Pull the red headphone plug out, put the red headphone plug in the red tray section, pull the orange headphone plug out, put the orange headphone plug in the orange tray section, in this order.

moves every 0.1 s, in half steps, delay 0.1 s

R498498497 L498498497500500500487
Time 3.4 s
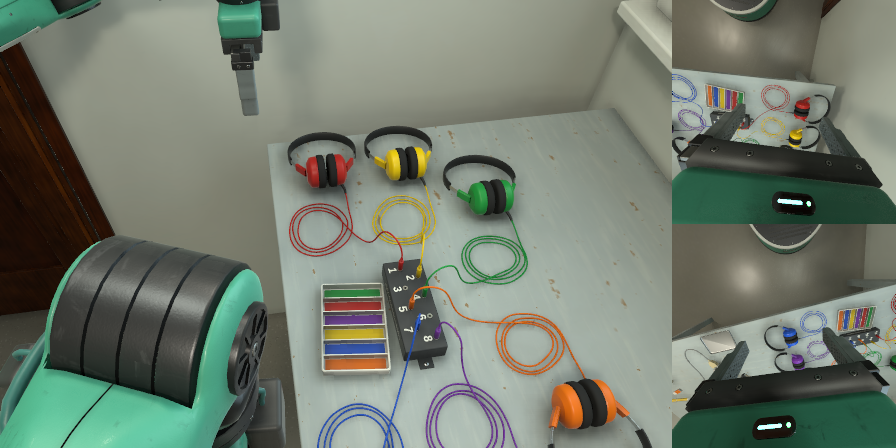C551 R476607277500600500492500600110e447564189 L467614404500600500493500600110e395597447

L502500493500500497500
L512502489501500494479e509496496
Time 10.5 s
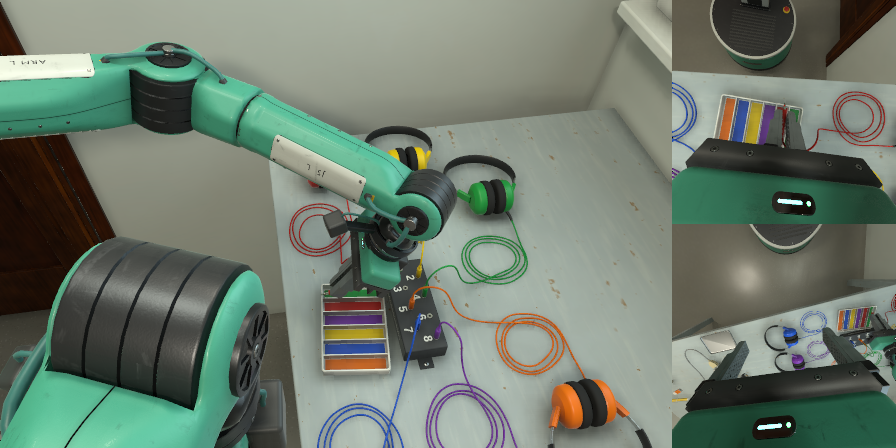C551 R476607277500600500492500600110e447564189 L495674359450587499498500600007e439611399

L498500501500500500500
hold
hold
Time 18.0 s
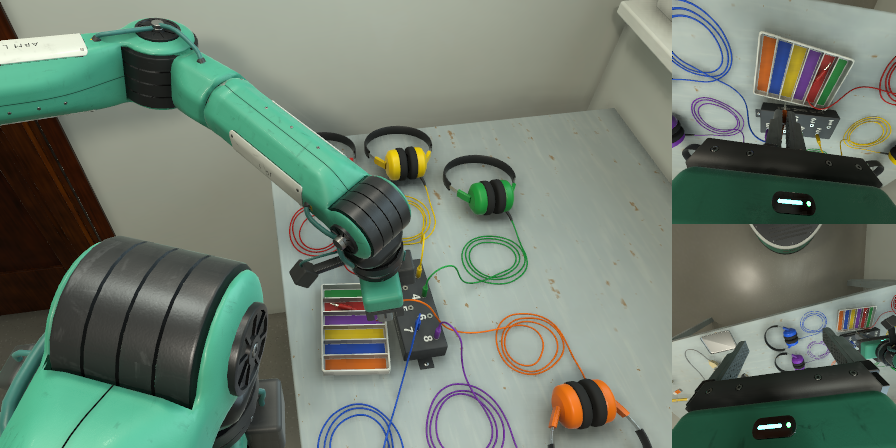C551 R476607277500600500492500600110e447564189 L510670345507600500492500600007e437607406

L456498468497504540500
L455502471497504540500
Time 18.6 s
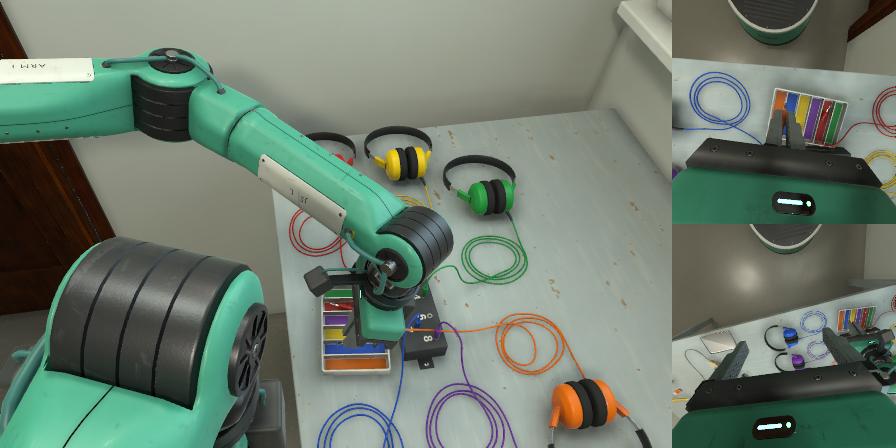C551 R476607277500600500492500600110e447564189 L499672337467594499496500600007e442609394

L484512489500504530500
L491508494499502518500
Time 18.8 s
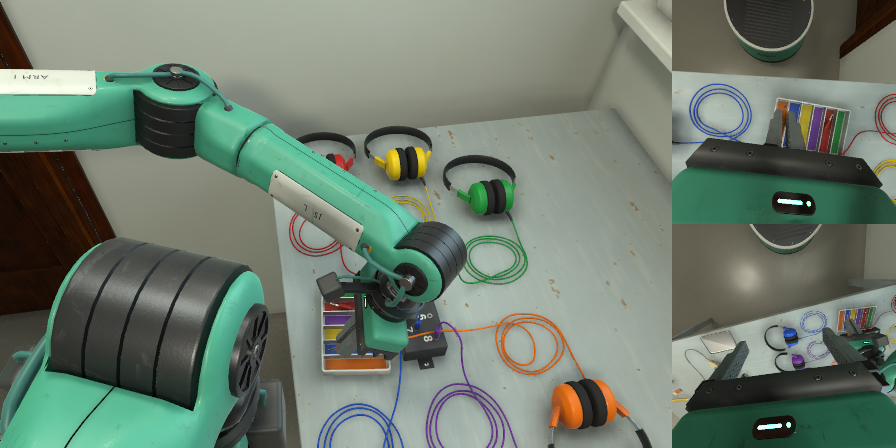C551 R476607277500600500492500600110e447564189 L497674335453588499498500600007e445612385

L494506499500502507500
hold
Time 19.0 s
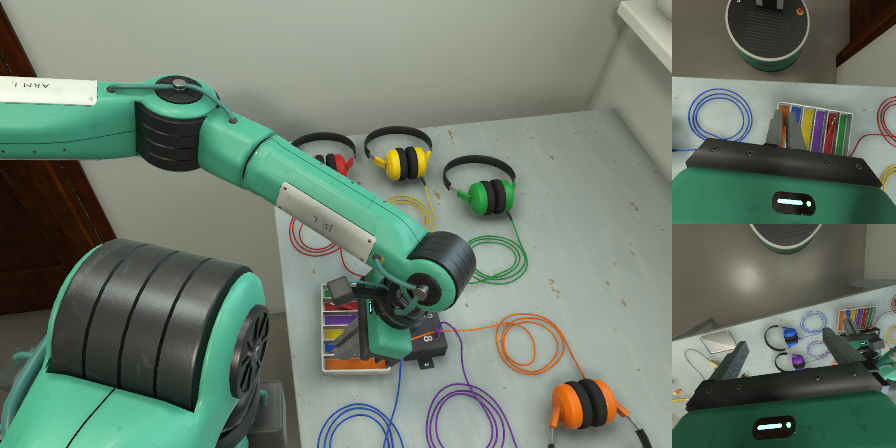C551 R477607277500600500492500600110e447564189 L497674335450587499499500600007e445612383

hold
L497500500500500500500
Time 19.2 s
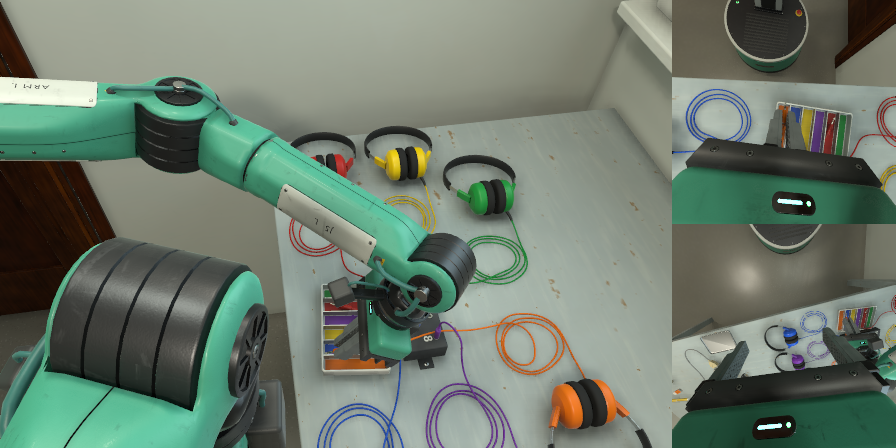C551 R476607277500600500492500600110e447564189 L497675335450587500499500600007e445612383

hold
hold
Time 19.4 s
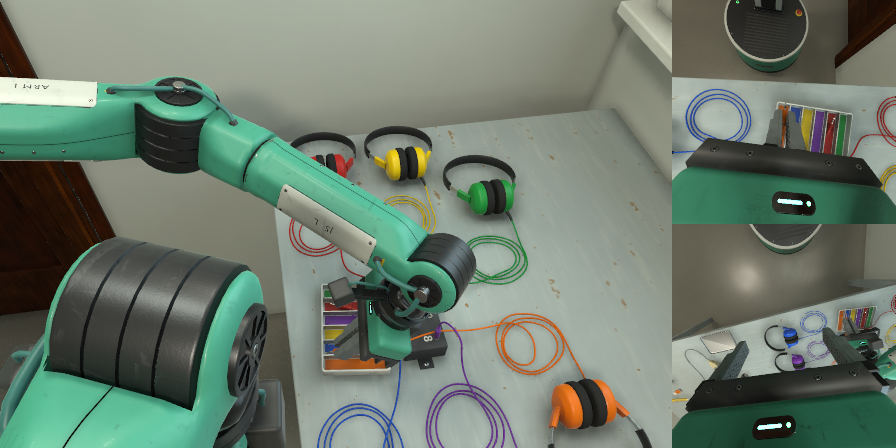C551 R476607277500600500492500600110e447564189 L497675335450587500499500600007e445612382

hold
L501508502
L504520502500498500500
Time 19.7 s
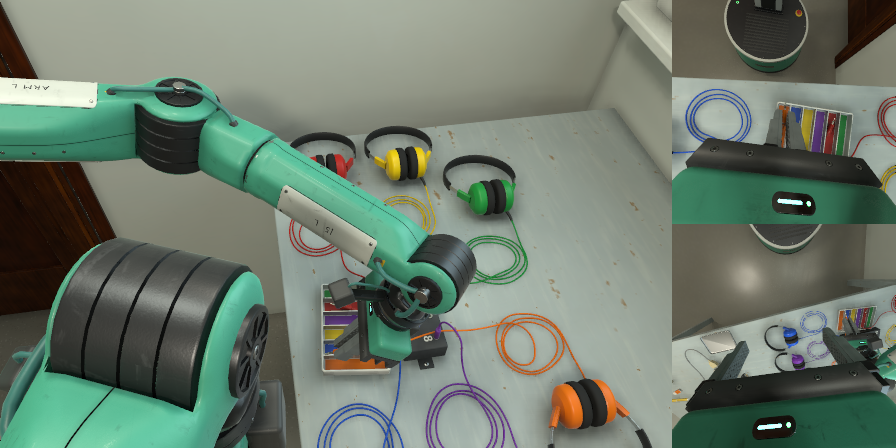C551 R476607277500600500492500600110e447564189 L497675335450587500499500600007e445613382

L504530502
L504534502
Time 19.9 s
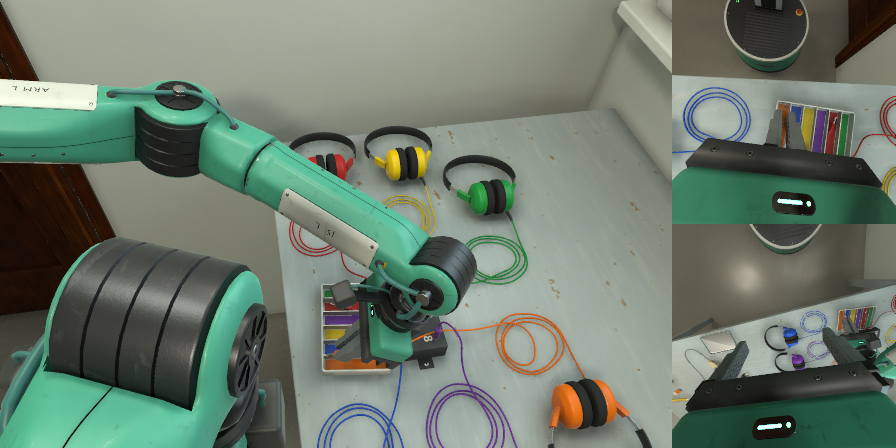C551 R476607277500600500492500600110e447564189 L497677335450586499498500600007e445613381

L501526502499500498500
L498514501499500498510
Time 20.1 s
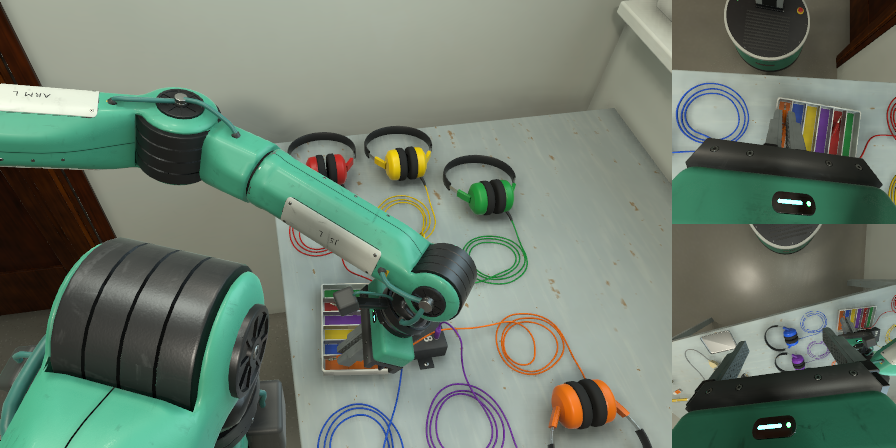C551 R476607277500600500492500600110e447564189 L498681335450586499498500600007e445615379

L498504501500500500506
L497500500
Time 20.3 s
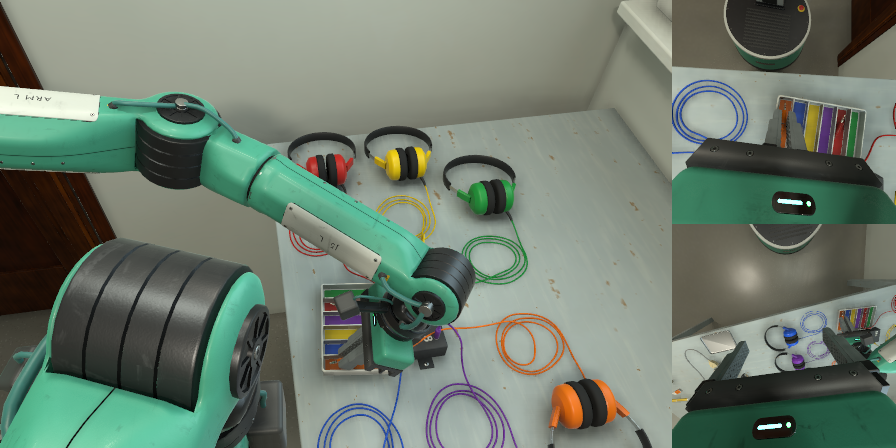C551 R476607277499600500492500600110e447564189 L498683335450587499498500600017e445616379

hold
hold
